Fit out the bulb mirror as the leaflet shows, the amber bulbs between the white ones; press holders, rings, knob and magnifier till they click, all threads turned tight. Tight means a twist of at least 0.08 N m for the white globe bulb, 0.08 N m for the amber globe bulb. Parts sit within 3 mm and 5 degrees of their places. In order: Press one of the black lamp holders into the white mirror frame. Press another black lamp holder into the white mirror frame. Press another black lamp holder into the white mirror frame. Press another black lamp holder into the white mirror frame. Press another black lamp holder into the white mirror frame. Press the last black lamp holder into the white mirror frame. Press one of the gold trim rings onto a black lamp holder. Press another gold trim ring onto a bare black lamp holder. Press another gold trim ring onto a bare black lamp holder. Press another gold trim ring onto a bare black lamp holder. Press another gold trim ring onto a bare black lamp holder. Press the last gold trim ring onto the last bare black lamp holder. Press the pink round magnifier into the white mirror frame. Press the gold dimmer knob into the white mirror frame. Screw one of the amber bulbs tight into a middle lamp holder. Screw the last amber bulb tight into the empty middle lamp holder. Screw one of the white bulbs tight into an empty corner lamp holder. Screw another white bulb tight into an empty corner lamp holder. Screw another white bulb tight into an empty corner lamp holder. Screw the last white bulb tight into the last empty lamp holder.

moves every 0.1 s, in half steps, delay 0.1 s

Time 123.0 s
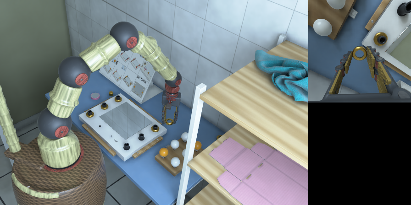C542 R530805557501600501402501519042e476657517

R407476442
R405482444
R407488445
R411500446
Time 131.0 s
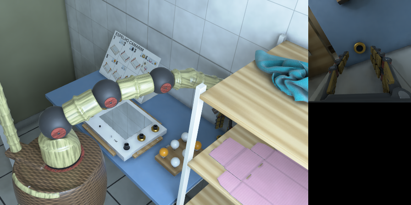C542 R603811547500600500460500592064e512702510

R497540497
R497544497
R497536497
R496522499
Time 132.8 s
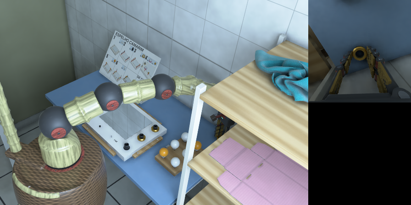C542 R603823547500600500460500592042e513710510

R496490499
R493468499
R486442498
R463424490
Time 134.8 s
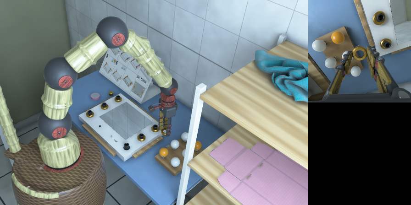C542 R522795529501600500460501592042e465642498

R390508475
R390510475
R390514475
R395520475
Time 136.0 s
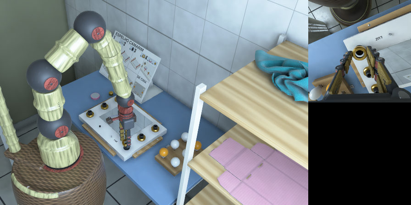C542 R477806520500600499460500592042e448638498

R501504499
R501506499
R499506499
R499506499
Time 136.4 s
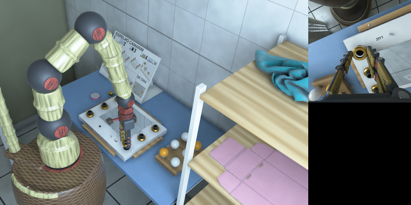C542 R477807520500600499460501592042e450639498

R499506499
R499504499
R497504497
hold
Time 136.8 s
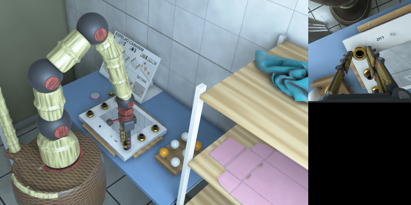C542 R477809520500600499460501592042e451641499

hold
hold
R500506497
R500512497
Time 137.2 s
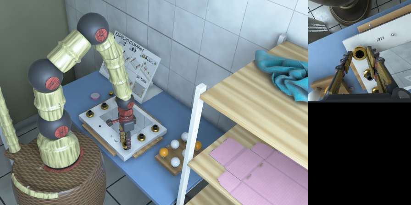C542 R477810520500600500460501592042e451641500

R499516499
R500514500
R499512499
R499510499
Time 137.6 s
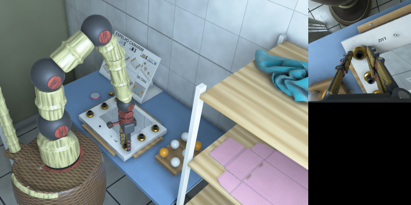C542 R477813520500600499460501592042e454644502

R499510499
R499512499
hold
hold
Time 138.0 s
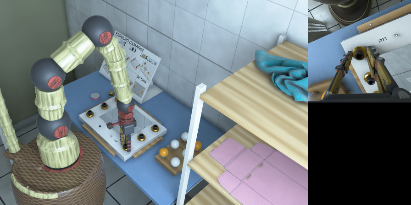C542 R477814520500600500460501592042e455645502

R497504497
R497498497
hold
Re523492516
Re523492516
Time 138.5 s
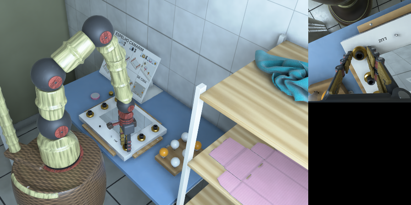C542 R477814520500600499460501592042e454645502

hold
hold
hold
hold
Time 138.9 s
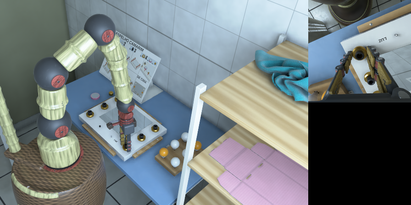C542 R477814520500600500460500592042e456644503

R497496497500500500512
hold
hold
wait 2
R499498499
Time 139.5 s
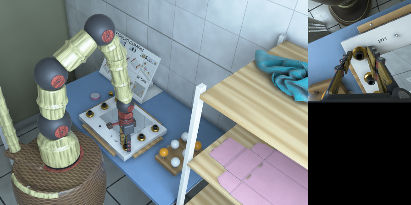C542 R477814519500600500460500592047e456644503

hold
hold
hold
hold
R499476499500500500521
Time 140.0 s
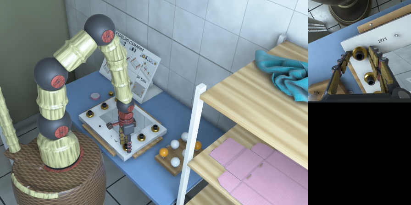C542 R477814520500600500460500592054e456644503

R497456503
R487454523
R474466547
R461478573500498500500
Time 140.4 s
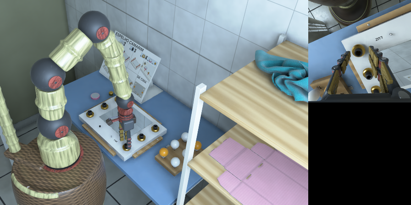C542 R476808522500600500460500592055e451639501

R452484591501498501500
R447488600
R445490602
R445492599
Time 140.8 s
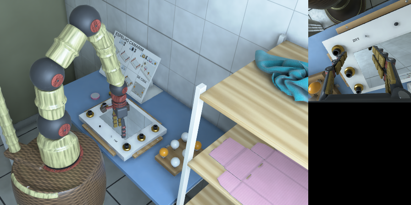C542 R467804540501600499460501591075e442638509

R445494599
R445496599503498503500
R448498599
R448498599
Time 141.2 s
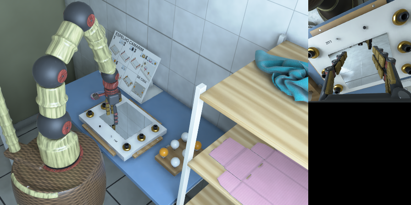C542 R456804561501600499459502591075e435640520

R448498599
R447500600
R447500600
R448502599503498503500
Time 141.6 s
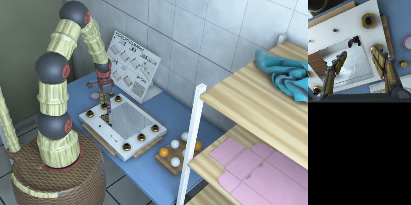C542 R445804583501600499459501591075e429645531

R449502597
R449504597
R449506597
R451510596
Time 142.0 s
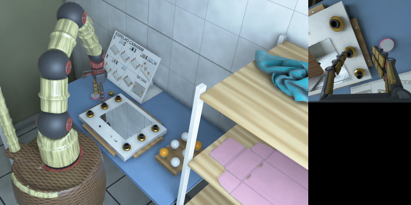C542 R434805605501600499458501591075e423652542

R456512587
R466516564501498501500
R479516541
R491508516
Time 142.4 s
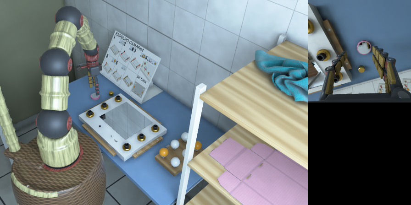C542 R424809625500600499457501590075e418663554

R497500503
hold
hold
hold
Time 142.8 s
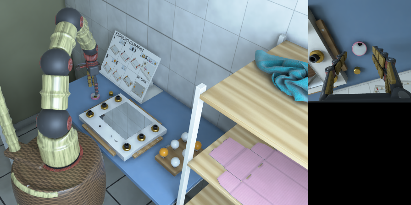C542 R423810626500600499457501590075e418663554

hold
R503498497
R506496497
hold
hold
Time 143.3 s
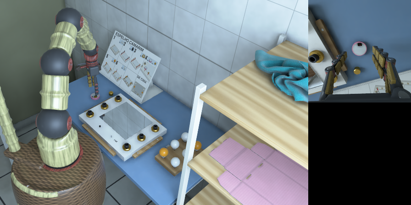C542 R423810626500600500457500590075e418663554

hold
R500514497
R500532497
R501544496
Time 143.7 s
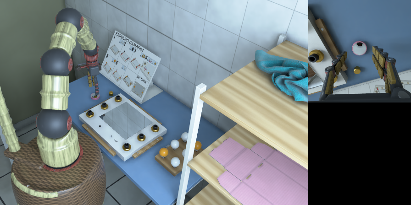C542 R424811626500600500457500590075e418664555

R500544497
R501536496
R501522496
R501508499
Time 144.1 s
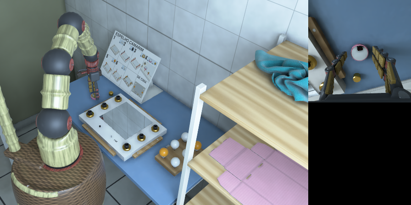C542 R424821626500600499457501590075e418671558

hold
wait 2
R501496496500500500469
hold
hold
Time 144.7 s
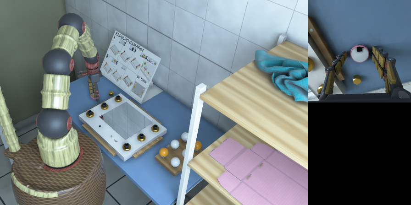C542 R424823626500600499457501590075e418672559

hold
hold
hold
hold
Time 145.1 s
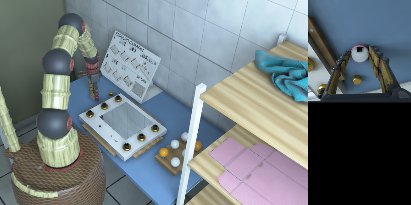C542 R424823626500600499457500590053e418672559

hold
hold
hold
R501486496
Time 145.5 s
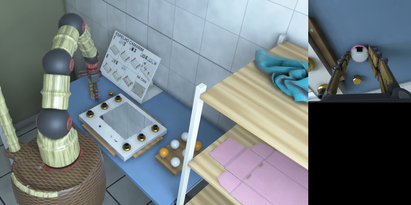C542 R424822626500600499457501590052e418672559

R501464493
R506444476
R513436450
R519442425500500500500
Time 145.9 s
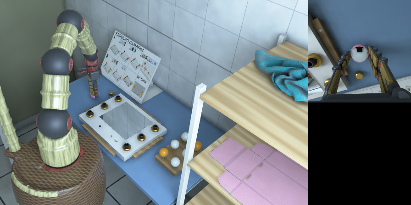C542 R424815623500600500457500590052e418666555

R521452411
R523464407
R523472407
R524478403
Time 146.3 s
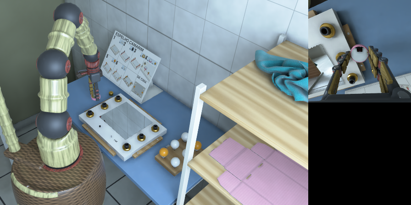C542 R428806604500600501457499590052e420653543

R524482403
R524488400
R524492400
R524498400
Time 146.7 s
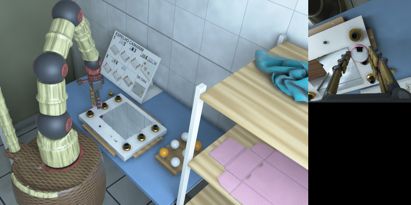C542 R433803583500600501457499590052e423644530

R524502403
R524510405
R521520414
R517528434
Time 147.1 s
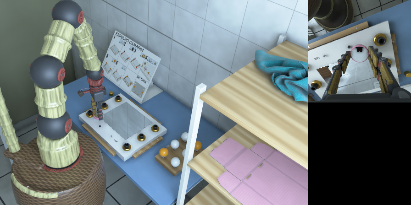C542 R438804563500600501457499590052e426640521

R510530463
R504522484
R501510493
R501500496
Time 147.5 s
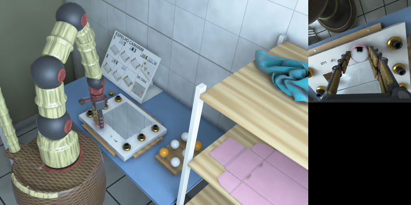C542 R439810556500600500457500590052e428643522

hold
hold
hold
R500500497
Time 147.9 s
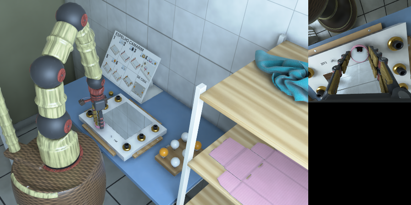C542 R439810555500600500457500590052e429643522

R500502497
R500504497
R501504499
R501506499
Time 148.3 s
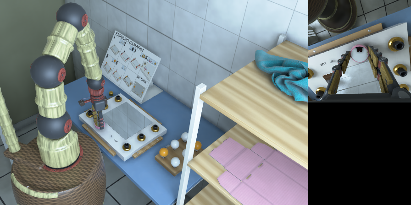C542 R439812555500600500457500590052e429644523

R501506499
R500504497
R500502497
hold
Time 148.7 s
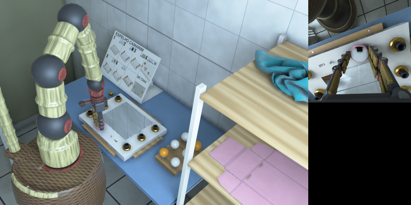C542 R439813556500600500457500590052e429645524

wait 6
R500498494
hold
R500502494
R501508496
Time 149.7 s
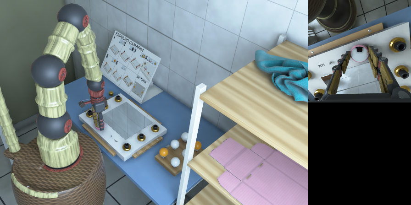C542 R439814556500600500457500590052e429645524

R501510496
R500512494
hold
hold
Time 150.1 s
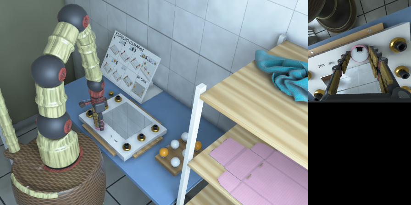C542 R439814555500600500457500590052e429646525

R501506496
R500502494
hold
R500500494
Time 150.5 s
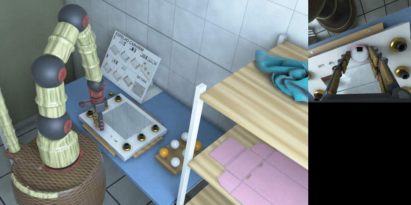C542 R439814556500600500457500590052e429645525

hold
hold
R501504496
R501508496
R501512496
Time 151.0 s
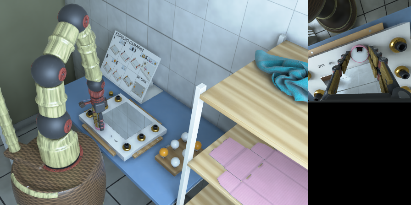C542 R439814555500600500457500590052e429645524

R501514496
R501516496
R501512496
R500504494
